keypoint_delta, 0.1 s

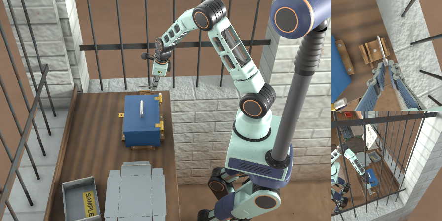R -60 1111 1424, -19 96 21, 4 -21 98, 12. Base. Camera 1186, 0 67 74, 100 1 0

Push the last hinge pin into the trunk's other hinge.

R501461471499497512503503489 B500500500
